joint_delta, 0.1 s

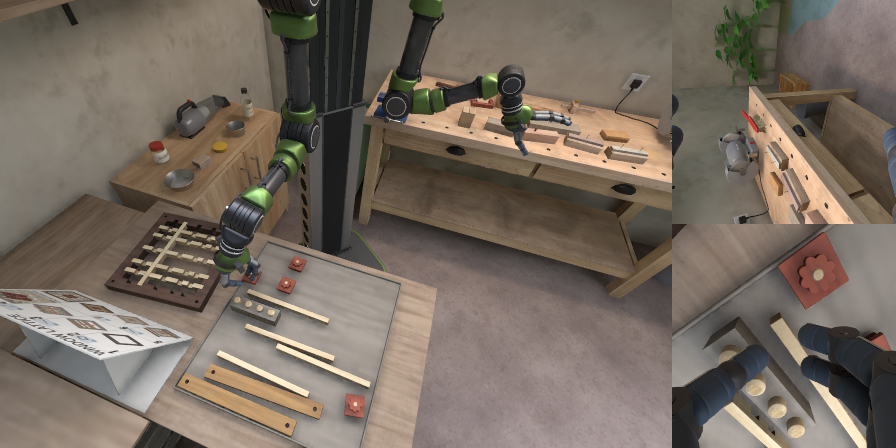R joints 48 -8 101 -18 -64 -148, 308 -511 95, -4 10 -99, -22 97 11, 19, tips 0 -19 145, 12 18 147, -12 18 147. L joints 43 -14 132 0 -92 0, 402 521 317, 66 62 -42, -31 -28 -91, 126, tips 0 75 145, 12 -74 147, -12 -74 147. Torso joints 830. Base. Camera 835 -545 882, -56 35 -75, 49 87 4

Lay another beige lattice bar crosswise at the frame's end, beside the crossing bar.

R404506494521504480499t500500500i500500500m500500500 L500500500501500500500i500500500m500500500 B500500500
